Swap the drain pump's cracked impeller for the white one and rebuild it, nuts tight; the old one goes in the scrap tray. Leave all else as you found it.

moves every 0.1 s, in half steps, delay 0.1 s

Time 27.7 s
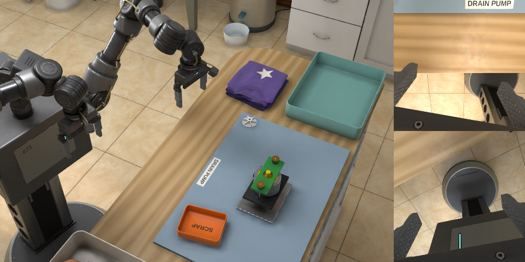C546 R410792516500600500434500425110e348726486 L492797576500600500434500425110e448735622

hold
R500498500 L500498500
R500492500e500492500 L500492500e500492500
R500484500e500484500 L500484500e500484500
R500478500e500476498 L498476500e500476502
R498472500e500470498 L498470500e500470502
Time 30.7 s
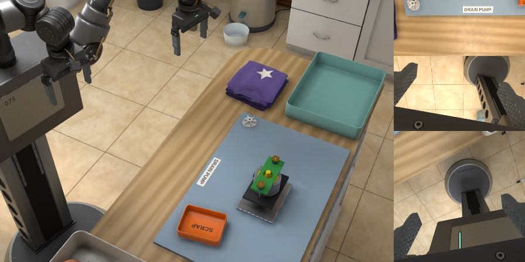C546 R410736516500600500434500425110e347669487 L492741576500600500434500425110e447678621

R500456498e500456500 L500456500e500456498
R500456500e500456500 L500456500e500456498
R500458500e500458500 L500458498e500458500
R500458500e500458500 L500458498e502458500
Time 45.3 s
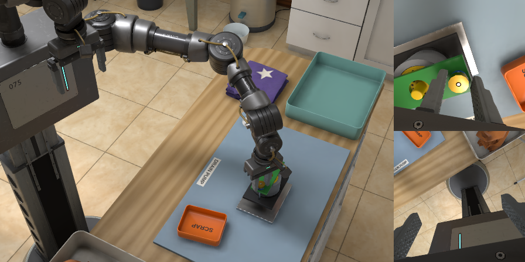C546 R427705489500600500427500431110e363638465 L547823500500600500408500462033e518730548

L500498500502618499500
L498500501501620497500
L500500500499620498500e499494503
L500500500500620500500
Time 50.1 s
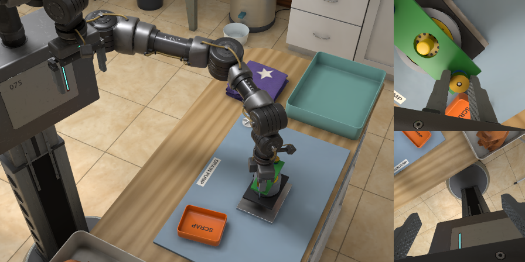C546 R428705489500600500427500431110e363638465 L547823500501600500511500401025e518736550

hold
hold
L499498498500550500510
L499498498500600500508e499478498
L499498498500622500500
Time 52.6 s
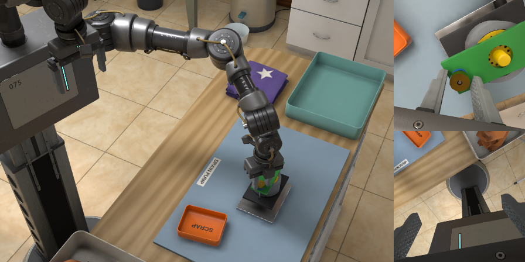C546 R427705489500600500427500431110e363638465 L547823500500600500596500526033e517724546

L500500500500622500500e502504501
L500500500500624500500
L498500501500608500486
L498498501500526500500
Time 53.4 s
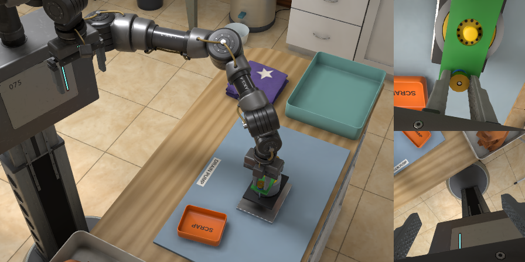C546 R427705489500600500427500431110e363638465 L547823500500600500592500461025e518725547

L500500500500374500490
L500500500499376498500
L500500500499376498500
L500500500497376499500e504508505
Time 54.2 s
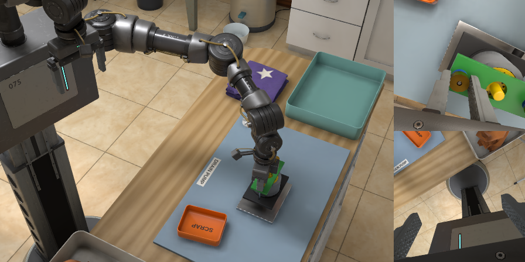C546 R427705489500600500427500431110e363638465 L547823500501600500507500600025e518732549

L500500500498376501500e501500504
L500500500498374501500e501500504
L500500500498376501500e501500504
L499500498498376499500e501496504
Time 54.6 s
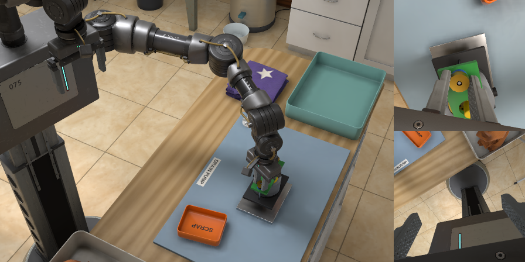C546 R427705489500600500427500431110e363638465 L547823500500600500435500576025e518732549

L499498498498374499500e503496503
L499498498500376500500
L499498498500376500500e498502501
L499498498498376499500e503494503
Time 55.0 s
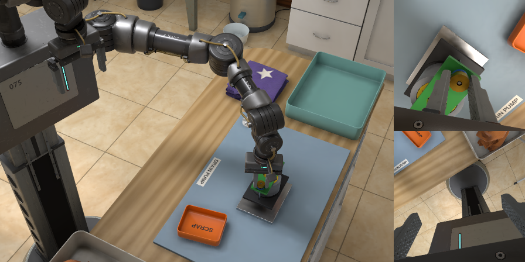C546 R427705490500600500427500431110e363638465 L547823500500600500400500498025e518732549

L499498498498374499500
L500498500500376500500e500502500
L500498500500376500500
L499498498498374501500e502512501
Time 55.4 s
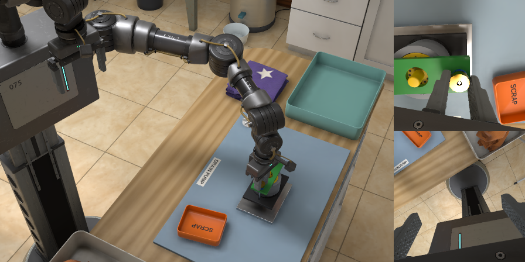C546 R427705490500600500427500431110e363638465 L547823500500600500439500421025e518732549

L499498498498382501500
L499498498500426500500
L500498500500470500500
hold
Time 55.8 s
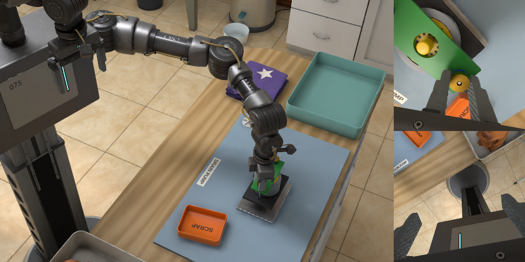C546 R427705490500600500427500431110e363639465 L547823500500600500510500401025e518735549

hold
L499500498499550498510
L499500498500600500508e499480498
Re500498500 L499500498500624500500
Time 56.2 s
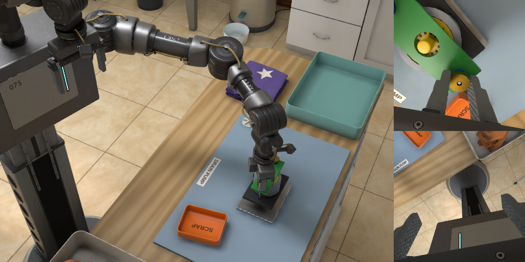C546 R427705489500600500427500431110e363638465 L547823500501600500501500400025e518735550

L500500500500626500500
L500498500500624500500
L498502501500624500500
L500498500500624500500
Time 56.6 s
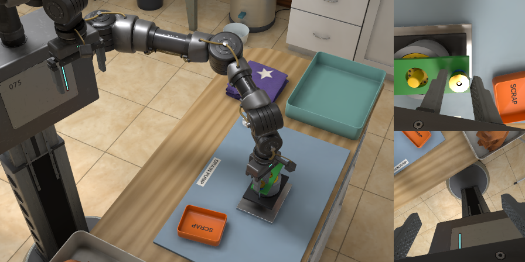C546 R427705489500600500427500431110e363638465 L547823500500600500423500436033e518730549

L500500500502626499500e498474488
Re500500500 L500498500502624499500
L498498501500624500500e501486497
L500498500500624500500e503500503
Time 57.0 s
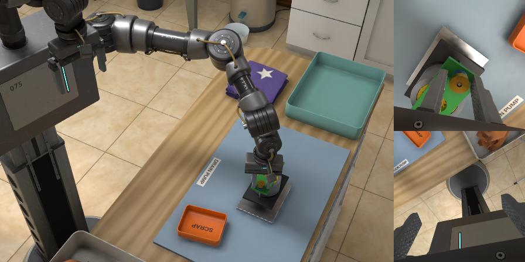C546 R427705490500600500427500431110e362639466 L547823500500600500402500520033e517725546

L501504502500624500500e503506503
L502500499500624500500e502500499
L500500500500624500500e502500499
L498500501502626499500e501502497
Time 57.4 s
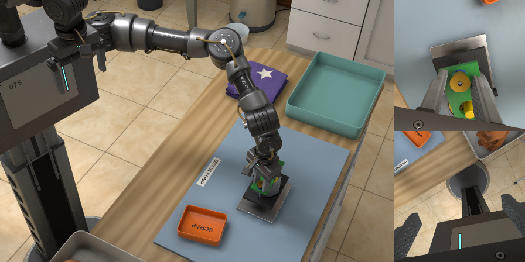C546 R427705489500600500427500431110e363638465 L547823500500600500454500589033e517724547

L498500501499626498500
L498500501500626500500e502496501
L500498500500624500500e501506504
L502500499500624500500
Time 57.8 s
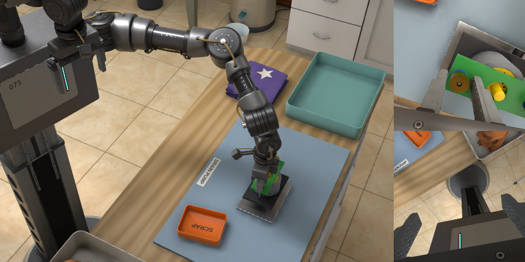C546 R427705489500600500427500431110e363638465 L547823500500600500541500591033e517724547

L500502500500624500500e502500499
L499500498500624500500e501498497
L500498500502624499500e502502499
Re498500501 L498498501502624499500
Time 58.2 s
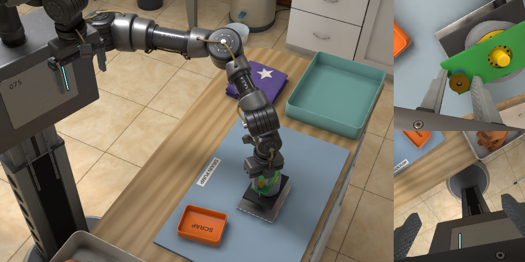C546 R427705489500600500427500431110e363638465 L547823500500600500597500526033e517724547

L498498501500624500500e500496500
L499498498500624500500e503502501
L500504500500608500486
L502500499500526500500
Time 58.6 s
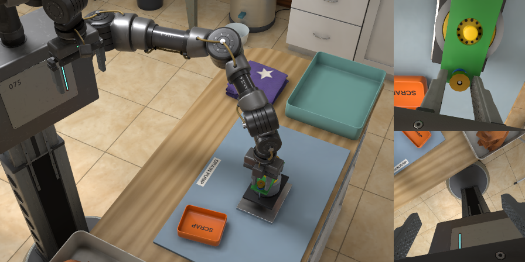C546 R427705489500600500427500431110e363638465 L547823500500600500581500441033e517724546

L500498500500436500500
L499500498499388498500
L500500500498374501500
L500500500498374501500
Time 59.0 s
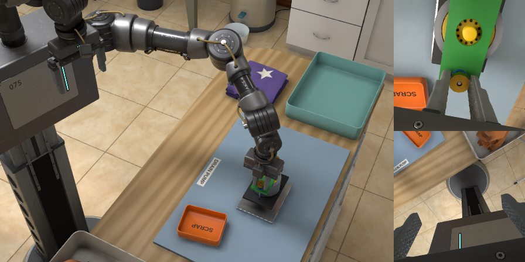C546 R427705489500600500427500431110e363638465 L547823500501600500591500460025e518726547

L500500500500374500490
L500500500500376500500
L499500498500376500500e499512503
Re500498500 L499498498500376500500
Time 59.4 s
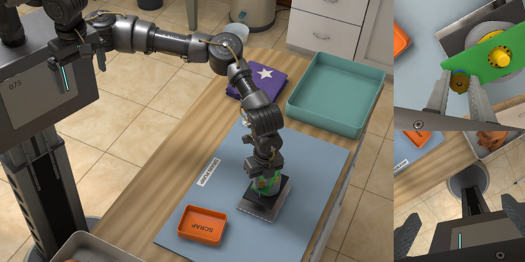C546 R427705489500600500427500431110e363638465 L547823500500600500588500547024e518731549

L499498498499374498500e499502503
L499498498499376498500e500496500
L500498500498376501500
L500498500498376501500e501500504
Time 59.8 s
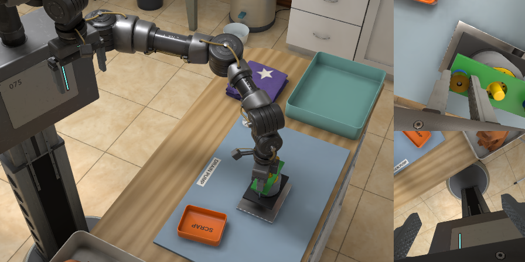C546 R427705490500600500427500431110e363638465 L547823500501600500520500598024e518732549

L500498500500376500500e499494498
L500498500500374500500e499494498
L499498498500374500500e498498501
Re500500500 L499498498500378500500e501500502
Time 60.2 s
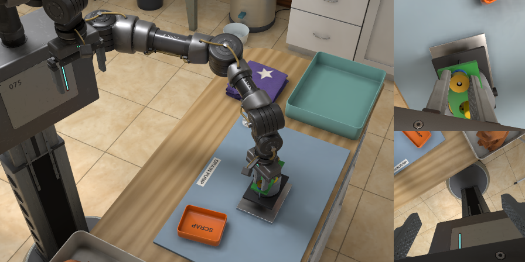C546 R427705489500600500427500431110e362638465 L547823500500600500436500576024e518732549

L499498498499376498500e500502500
L499498498499374498500e500498500
L499498498498376499500e502498506
L500498500498374499500e504500505
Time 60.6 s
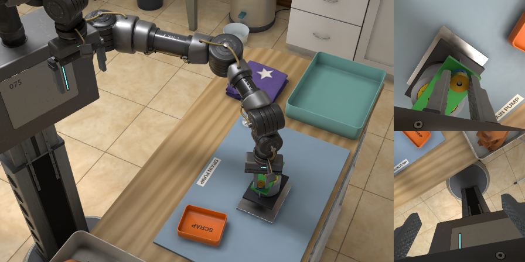C546 R427705490500600500427500431110e363638465 L547823500500600500400500499024e518732549

L500498500498374501500e502498501
L500498500500374500500
L499498498500378500500e500514500
L499498498498376501500
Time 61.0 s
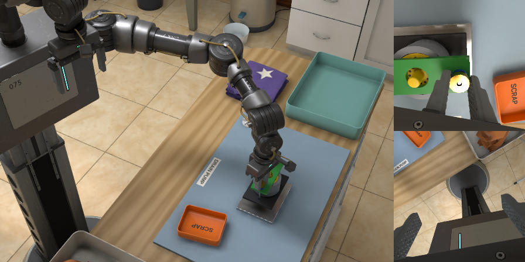C546 R427705489500600500427500431110e363638465 L547823500500600500438500421024e518732549

L499498498498384501500
L500498500500424500500
hold
L499498498499494498500
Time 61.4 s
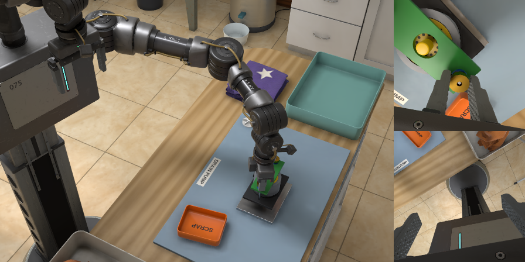C546 R427705490500600500427500431110e362638465 L547823500500600500509500400024e518736550

hold
hold
hold
L499498498500550500510e500488500
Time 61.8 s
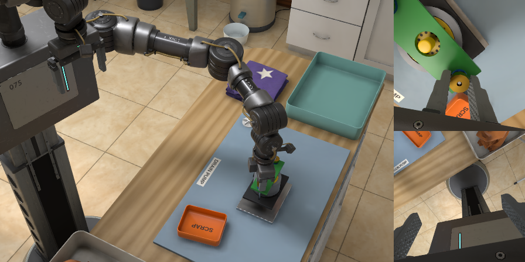C546 R427705490500600500427500431110e362638465 L547823500501600500512500401024e518736550

L499498498500600500509e501474498
L499498498500622500500e502462493
L500498500500624500500
L500498500500626500500
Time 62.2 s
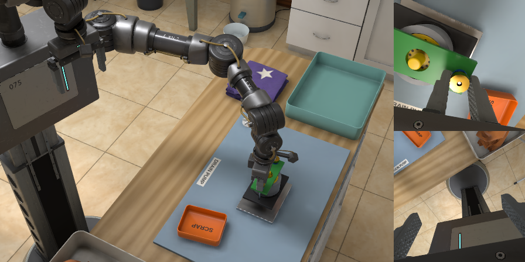C546 R427705490500600500427500431110e363638465 L547823500501600500458500409024e518732549

L500498500500624500500
L500500500502622499500
L498500501502622499500
L498498501502624499500
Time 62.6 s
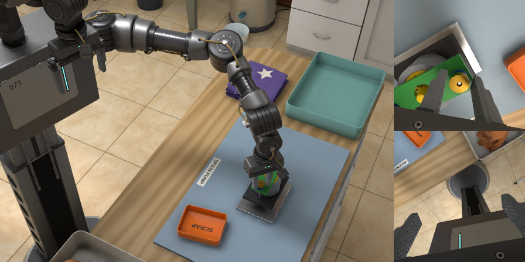C546 R427705489500600500427500431110e363638465 L547823500500600500403500477033e518727548

L500500500500624500500
L500500500500622500500e499492498
L500500500500624500500e502496499
L500498500500624500500e503500501
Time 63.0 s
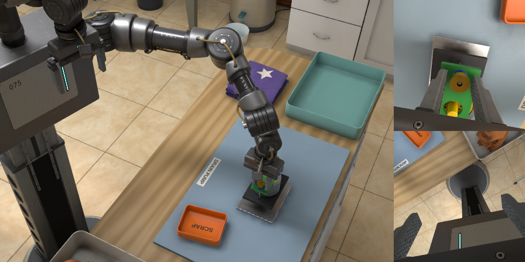C546 R427705489500600500427500431110e362638465 L547823500500600500420500560033e517724547

L500498500502624499500e502504499
Re500500500 L499502503502624499500
L500500500500624500500e502498499
L499498498500624500500e503502501
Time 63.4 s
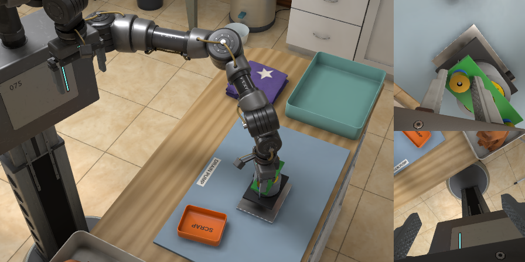C546 R427705489500600500427500431110e362639466 L547823500500600500497500600033e517724546

L500502500500624500500e502504501
L500500500500624500500e502500501
L500498500500624500500e502500501
L498500501500624500500e503502503
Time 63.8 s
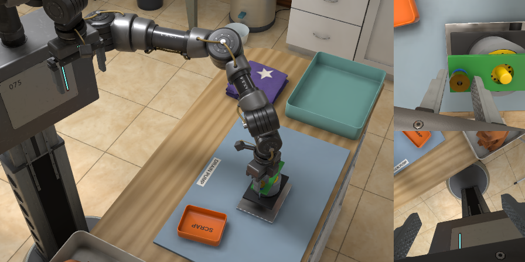C546 R427705489500600500427500431110e363638465 L547822500500600500576500565033e517724547

L500500500500622500500e502500501
L500500500500624500500e502496499
L500498500500624500500e502496499
L500498500500624500500
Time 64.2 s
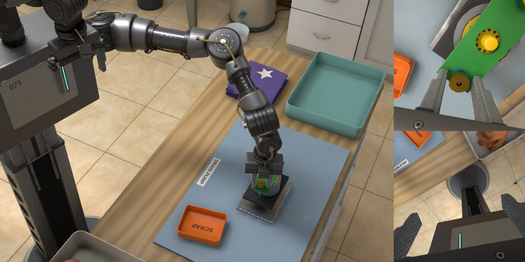C546 R427705489500600500427500431110e362638465 L547823500500600500598500482033e517724547

L500500500502606499485
L499500498500526500500
L498500499500436500500
L499498498498386501500
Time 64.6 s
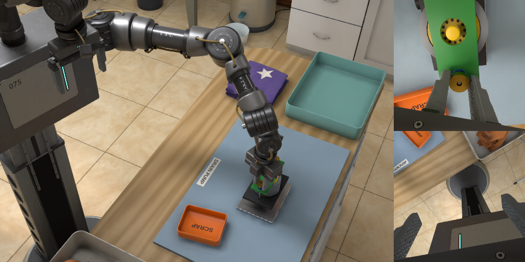C546 R427705489500600500427500431110e363638465 L547823500500600500569500428025e517722546

L500498500500374500500
L499498498499372498500
L499498498499374498490
L499498498498376499500
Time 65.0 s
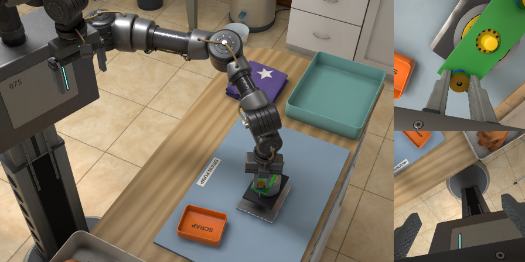C546 R428705490500600500427500431110e363638465 L547823500500600500600500504025e518727548

L499498498498376499500
L499498498498374501500e500512506
L499498498500376500500e498502499
L499498498500376500500e499500498
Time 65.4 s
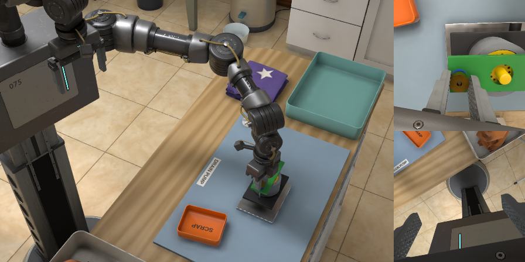C546 R428705490500600500427500431110e363638465 L547822500500600500559500580024e518731549

L499498498498376501500e502500501
L500498500498376501500e503498503
L500498500500376500500e500502500
L500498500500376500500e498498501
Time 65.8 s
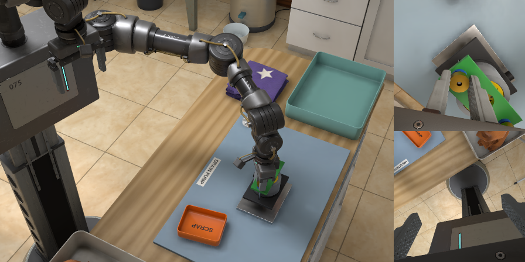C546 R427705489500600500427500431110e362638465 L547822500500600500474500597024e518731549

L500498500497376499500
L500498500499376498500e501498502
L500498500500376500500e499496498
L500498500498376501500e501492502
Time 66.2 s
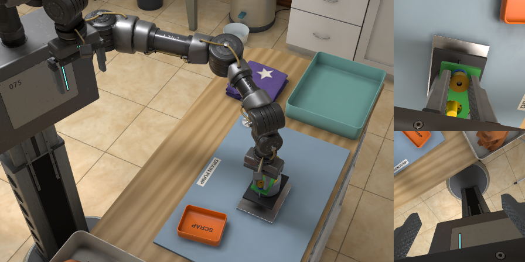C546 R427705489500600500427500431110e363638465 L547822500500600500409500541024e518732549

L499498498497374499500
L499498498500376500500e498498501
Re499502503 L500496500500376500500e500496500
L500496500500376500500e498496501
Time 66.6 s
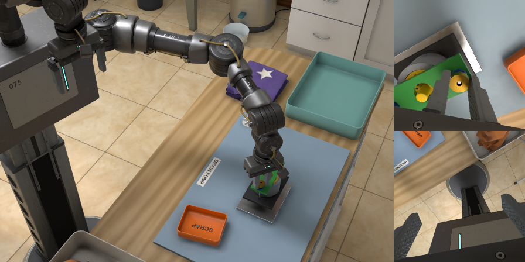C546 R428705489500600500427500431110e363638465 L547822500500600500411500455024e518732549

L500496500498376501500
L498500499500378500500
L500498500500384500500
L500498500500424500500e498506501
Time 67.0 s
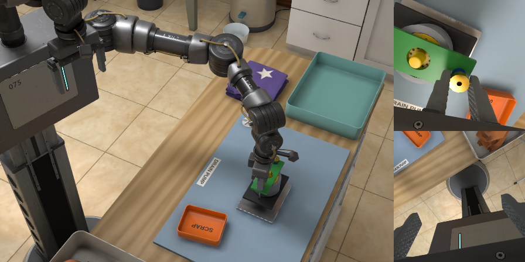C546 R427705489500600500427500431110e363638465 L547822500500600500479500402024e518733550

hold
hold
hold
L498500501500500500500
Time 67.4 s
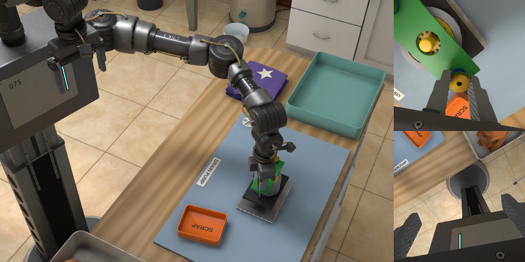C546 R427705489500600500427500431110e363638465 L547821500501600500512500401024e518734550

hold
hold
L500492500500506500500
L500480500500516500500
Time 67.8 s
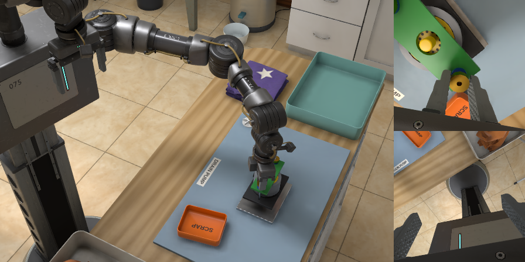C546 R427705489500600500427500431110e363638465 L547821500500600500512500401024e518734550

L499462498500530500500e501464504
L498448499500544500500e503442503
L489444504500558500500e501434510
L477454507501570502500
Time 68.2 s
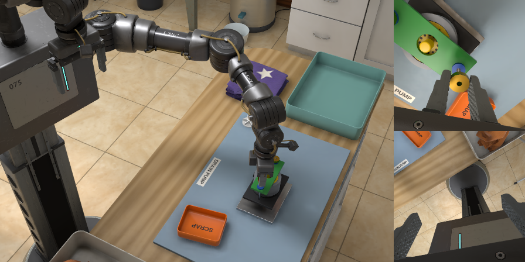C546 R427705489500600500427500431110e362638465 L547813500501600499487500401024e519723551

L460484514501582502500
L445514517500588500500
L435532520500594500500
L431534521500598500500e504498528
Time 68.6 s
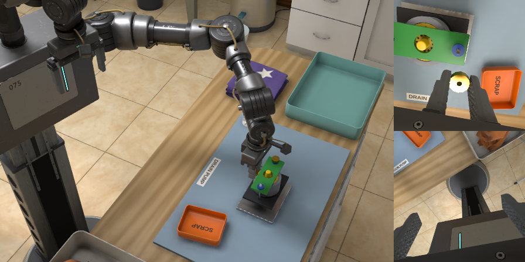C546 R427705489500600500427500431110e362638465 L539811502500600500440500420024e519721556

L427536522500602500500e502502520
L427536520500602500500e504508520
Re500500500 L427540520501602502500
L433544519500600500500
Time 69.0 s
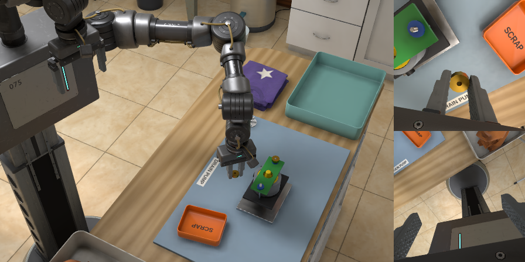C546 R427705489500600500427500431110e363638465 L525818507500600500402500480024e520721561

L445562519500594500500
L462572512500586500500
L475584508500574500500e496544474
L488590502500562500500
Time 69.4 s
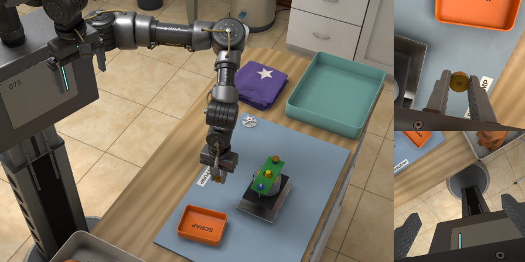C546 R427705490500600500427500431110e363638465 L513830510500600500411500546024e520727561

L496588499500554500500e493562483
L500584500500548500500e491562486
L501568502499536498500e491546486
L500550500497526499500e493532490
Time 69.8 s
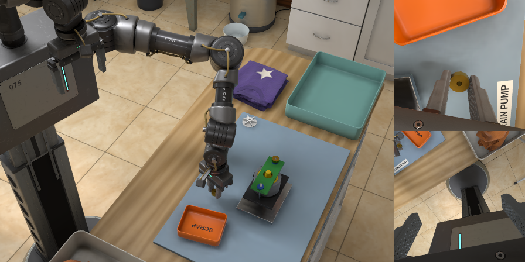C546 R427705489500600500427500431110e362638465 L511849511500600500437499577024e519739556

L498532501498516501500
L498518501500506500500
L500508500
hold
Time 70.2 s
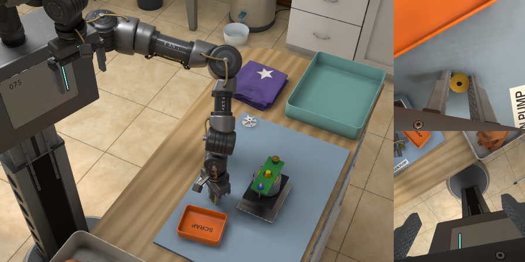C546 R427705489500600500427500431110e363638465 L511857511500600500447500585024e518744555

hold
hold
L502500499
hold
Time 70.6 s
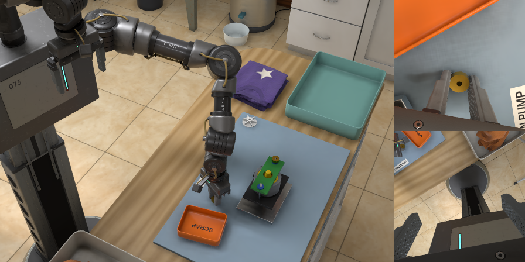C546 R427705490500600500427500431110e363638465 L511857511500600500447500585024e518744555

hold
hold
L498500501500500500516
hold
L500500500
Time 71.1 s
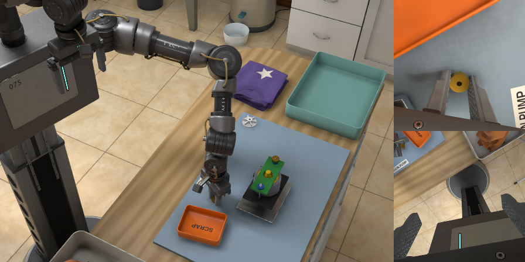C546 R427705489500600500427500431110e363638465 L512857511500600500447500585028e518744555

hold
hold
L498494501500506500500
L498484501500514500500e502494508
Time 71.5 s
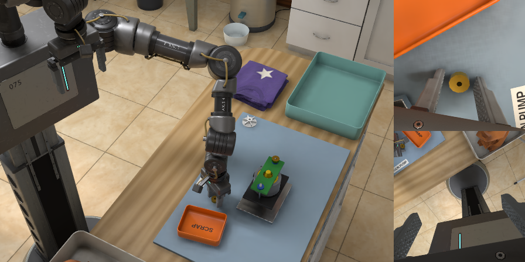C546 R427705489500600500427500431110e363638465 L512856511500600500448500586040e518744555

L500462500500528500500e505486517
L499440498500542500500
L502414499500562500500
L504396501500578500500
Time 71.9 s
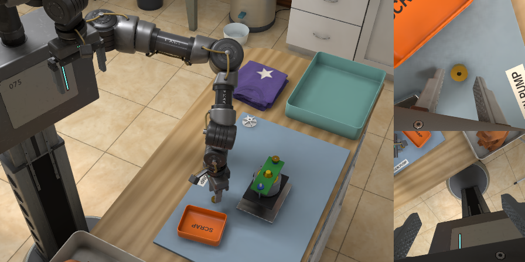C546 R427705489500600500427500431110e363638465 L512847511500600500469500595040e519740557

L518390505500594500500
L535400512502602499500
L558418520502608499500e504446539
L579438526500608500500e500456535
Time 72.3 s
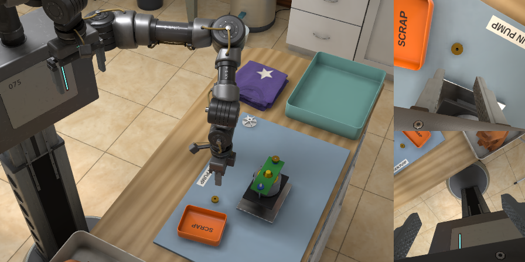C546 R427705489500600500427500431110e363638465 L517826512501600500536500593040e520724562

L594458532501608502500e499464532
L602468533500608500500e498470520
L606474532500608500500e498476507
L608472532499608498500
